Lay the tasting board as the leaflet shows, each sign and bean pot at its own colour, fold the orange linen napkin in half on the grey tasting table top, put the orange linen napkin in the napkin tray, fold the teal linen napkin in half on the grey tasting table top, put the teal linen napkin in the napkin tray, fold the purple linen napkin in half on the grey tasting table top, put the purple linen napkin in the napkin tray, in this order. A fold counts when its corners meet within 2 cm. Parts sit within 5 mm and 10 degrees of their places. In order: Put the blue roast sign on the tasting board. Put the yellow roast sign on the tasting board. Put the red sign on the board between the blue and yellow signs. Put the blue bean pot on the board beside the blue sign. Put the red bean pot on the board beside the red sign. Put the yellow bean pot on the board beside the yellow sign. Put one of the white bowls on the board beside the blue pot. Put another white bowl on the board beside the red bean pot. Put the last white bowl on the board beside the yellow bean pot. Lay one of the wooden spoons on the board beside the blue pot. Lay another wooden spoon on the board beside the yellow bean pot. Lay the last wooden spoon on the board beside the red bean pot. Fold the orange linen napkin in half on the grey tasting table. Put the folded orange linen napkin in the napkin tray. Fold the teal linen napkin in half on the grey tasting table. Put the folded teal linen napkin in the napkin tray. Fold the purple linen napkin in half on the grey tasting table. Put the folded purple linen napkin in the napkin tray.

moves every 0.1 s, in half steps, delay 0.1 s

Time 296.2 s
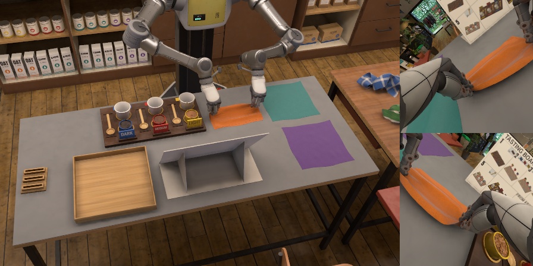C547 R529840603501600498538498407000t517542635i527555636m506555636r489547560e436762650 L580840616500600499485501599000t517459636i526446636m508444636r489454560e636806707

R501458494501504502500t502521493i496489496 L502458493t503475491
R501454494500504500500t502521493 L501452492500498500500t503475491
R501452494500506500500t502521493 L501454494t503475491
R501452494501506502500t502520492 L501452494500498497500t503475491
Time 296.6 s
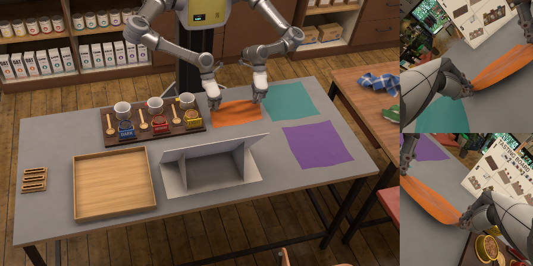C547 R529830601500600499535499406000t517543635i527555636m507555636r489547560e437757651 L580831614500600499484501599000t517459636i526446636m508444636r489454560e636802704

R500448497501504502500t502520492 L501450494t503475491e495466484
R500446500501504502500t502520492 L500444497t503475491e498462484
R499440506t502521492 L500440503t503475491
R498436511500502500500t502521492e503460508 L500434507t503475491
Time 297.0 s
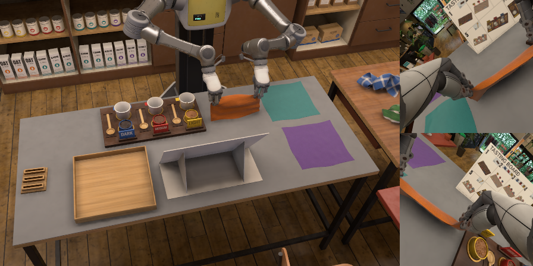C547 R529821600500600500532500405000t517542635i527555636m507555636r489547560e437750651 L581821613501600500483500599000t517459636i526446636m508444636r489454560e636795701

R497430512t502521492 L498430511t503475491
R498428514t502521492 L496428515t503475491
R498428514t502521492 L496428515t503475491
R496430515t502521492 L496428515t503475491
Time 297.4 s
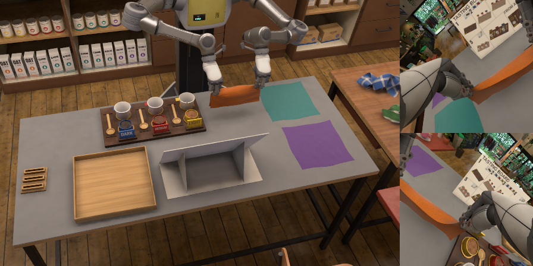C547 R529805602500600500531500405000t517542635i527555636m507555636r489547560e436741654 L580806615501600499483501599000t517459636i526446636m508444636r489454560e636787699

R498436514t502521492 L496434515t503475491
R497444512t502521492e503468510 L497442512t503475491
R498456511t502521492 L497456510t503475491
R499468508t502521492 L499468508t503475491
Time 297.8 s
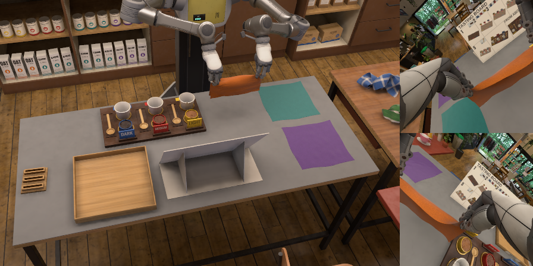C547 R528793604500600500531500405000t517542635i527555636m507555636r489547560e434734657 L580793617501600499483501599000t517459636i526446636m508444636r489454560e636780697

R499482506t502521492 L501482504t503475491
Rt502521492 L500492503t503475491
Rt502521492 Lt503475491
Rt502521492 Lt503475491
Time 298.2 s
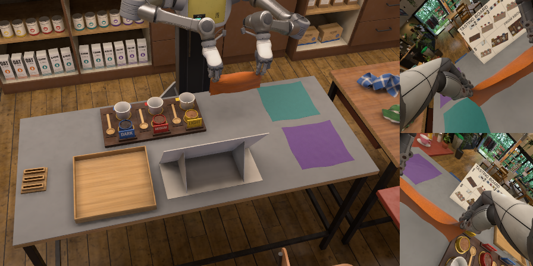C547 R528790605500600500531500405000t517542635i527555636m507555636r489547560e434732658 L579790618501600500483500599000t517459636i526446636m508444636r489454560e636778697

Rt502521492 Lt503475491
Rt502521492 Lt503475491
Rt502521492 Lt503475491
Rt502521492 Lt503475491
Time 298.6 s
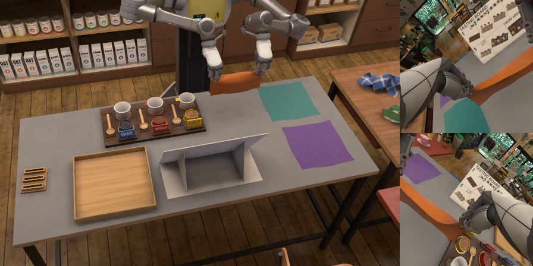C547 R528790605500600500531500405000t517542635i527555636m507555636r489547560e434732658 L579790618501600500483500599000t517459636i526446636m508444636r489454560e636778697

Rt502521492 Lt503475491
Rt502521492 Lt503475491
Rt502521492 Lt503475491
Rt502521492 Lt503475491
Rt502521492 Lt503475491
Rt502521492 Lt503475491
Rt502521492 Lt503475491
Rt502521492 Lt503475491e507478502
Rt502521492 Lt503475491e521444512
Rt502521492e505500496 Lt503475491e529416519
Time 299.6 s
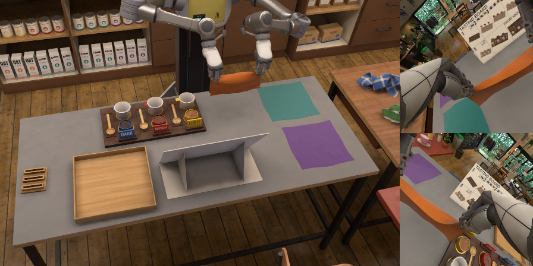C547 R528790605500600500531500405000t517542635i527555636m507555636r489547560e434732658 L579790618501600500483500599000t517459636i526446636m508444636r489454560e636776697

Rt502521492 Lt503475491e525410521
Rt502521492 Lt503475491e518412521
Rt502521492 Lt503475491e506408518
Rt502521492 Lt503475491e501412519
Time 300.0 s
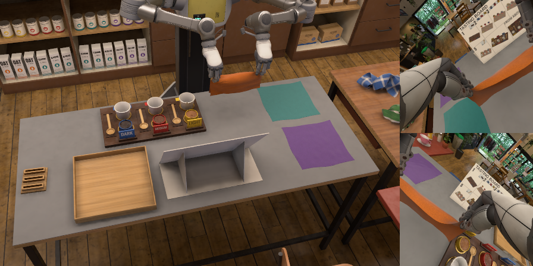C547 R528790605500600500531500405000t517542635i527555636m507555636r489547560e434731658 L579790618501600500483500599000t517459636i526446636m508444636r489454560e641757701

Rt502521492 Lt503475491e493412518
Rt502521492 Lt503475491e491430514
Rt502521492 Lt503475491
Rt502521492 Lt503475491
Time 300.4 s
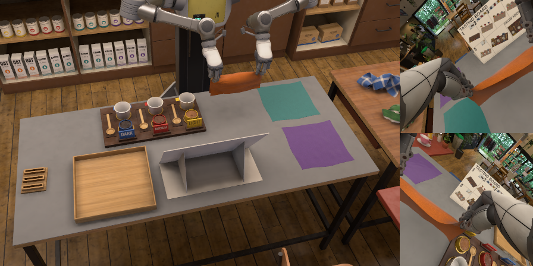C547 R528790605500600500531500405000t517542635i527555636m507555636r489547560e434731658 L579790618501600500483500599000t517459636i526446636m508444636r489454560e641739705

Rt502521492 Lt503475491
Rt502521492 Lt503475491
Rt502521492 Lt503475491
Rt502521492 Lt503475491
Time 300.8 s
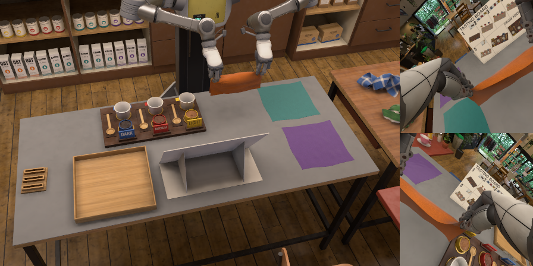C547 R528790605500600500531500405000t517542635i527555636m507555636r489547560e434731658 L580790618501600500483500599000t517459636i526446636m508444636r489454560e641739706

Rt502521492 Lt503475491
Rt502521492 Lt503475491 B501497500
Rt502521492 Lt503475491 B504491500
Rt502521492 Lt503475491 B506484500
Rt502521492 Lt503475491 B509478500
